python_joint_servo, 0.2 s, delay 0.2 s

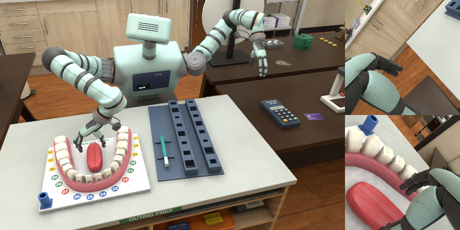R joints 146 67 -122 98 -125 124 -86, 574 -300 80, -2 0 -100, -1 -100 0, 67, tips 13 -1 104, 18 78 105, 3 79 105. L joints 78 145 -38 116 150 -75 32, 417 414 221, 0 0 -100, -100 0 0, 81, tips 13 10 103, 18 -89 104, 3 -90 105. Torso joints 78. Base. Camera 1342 -210 733, -79 21 -58, 26 97 0
right.servo_j([2.553, 1.164, -2.123, 1.713, -2.190, 2.170, -1.509])
right.gripper.move(0.067)
right.move_thumb(0.013, -0.001, 0.104)
right.move_index(0.018, 0.078, 0.105)
right.move_middle(0.003, 0.079, 0.105)
left.servo_j([1.369, 2.534, -0.657, 2.032, 2.613, -1.314, 0.567])
left.gripper.move(0.081)
left.move_thumb(0.013, 0.010, 0.103)
left.move_index(0.018, -0.089, 0.104)
left.move_middle(0.003, -0.090, 0.105)
torso.move(0.078)
base.move(0.000, 0.000, 0.000)

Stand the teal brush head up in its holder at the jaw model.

right.servo_j([2.606, 1.091, -2.151, 1.607, -2.142, 2.347, -1.417])
right.gripper.move(0.041)
right.move_thumb(0.013, 0.014, 0.104)
right.move_index(0.017, 0.065, 0.105)
right.move_middle(0.003, 0.064, 0.105)
left.servo_j([1.367, 2.533, -0.656, 2.031, 2.612, -1.314, 0.568])
